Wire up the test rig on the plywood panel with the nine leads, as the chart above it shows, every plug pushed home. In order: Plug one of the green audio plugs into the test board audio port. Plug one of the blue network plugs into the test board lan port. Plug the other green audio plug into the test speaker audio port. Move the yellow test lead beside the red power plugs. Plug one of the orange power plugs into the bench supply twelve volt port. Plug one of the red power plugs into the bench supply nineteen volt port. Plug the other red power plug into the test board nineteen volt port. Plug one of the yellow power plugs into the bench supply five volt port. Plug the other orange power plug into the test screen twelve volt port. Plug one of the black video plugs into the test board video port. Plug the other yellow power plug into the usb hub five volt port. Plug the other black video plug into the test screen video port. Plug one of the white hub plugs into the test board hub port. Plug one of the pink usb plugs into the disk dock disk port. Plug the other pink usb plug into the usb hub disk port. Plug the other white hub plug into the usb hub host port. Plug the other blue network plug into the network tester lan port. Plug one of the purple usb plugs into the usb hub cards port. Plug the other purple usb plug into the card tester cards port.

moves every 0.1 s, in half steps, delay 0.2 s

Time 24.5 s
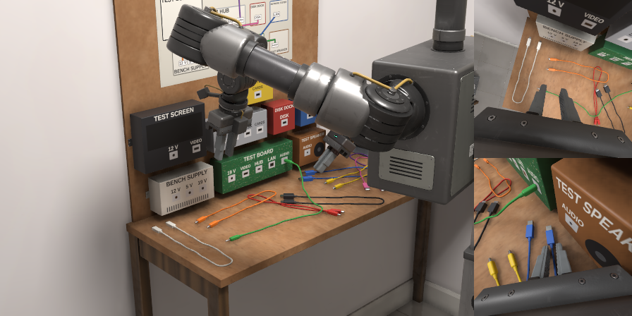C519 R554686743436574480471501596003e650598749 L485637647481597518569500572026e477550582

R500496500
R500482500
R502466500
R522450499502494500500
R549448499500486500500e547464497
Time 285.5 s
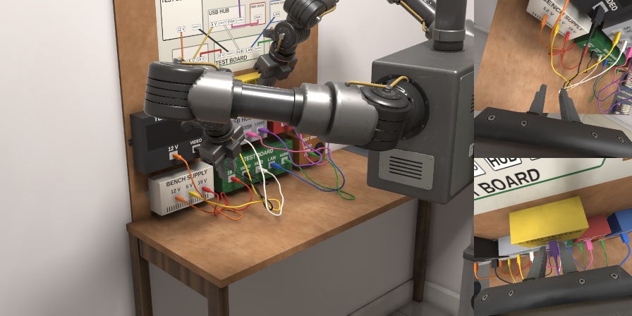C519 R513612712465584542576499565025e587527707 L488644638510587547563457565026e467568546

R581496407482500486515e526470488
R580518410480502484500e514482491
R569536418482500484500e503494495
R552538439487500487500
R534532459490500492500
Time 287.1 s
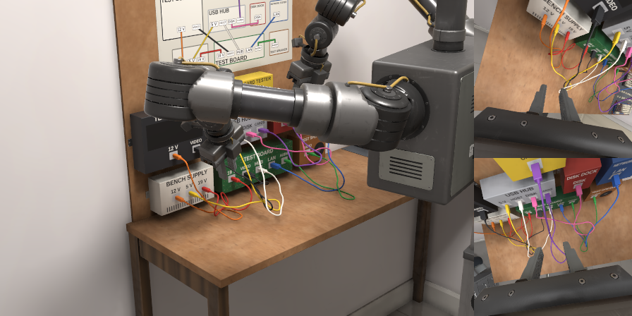C519 R535617687477594526576501565040e591523705 L488644637510587547563457565026e467568546

hold
hold
hold
hold
hold
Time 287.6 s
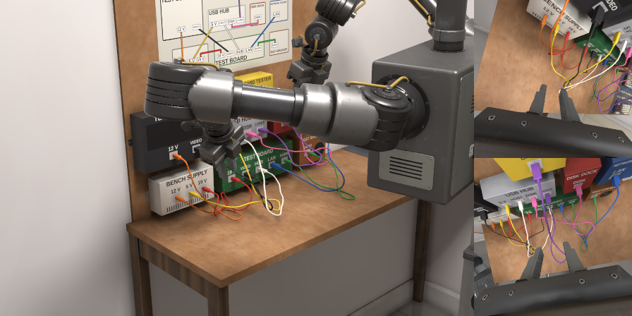C519 R535617687477594526576501565040e591523705 L488644637510587547563457565026e467568546

done
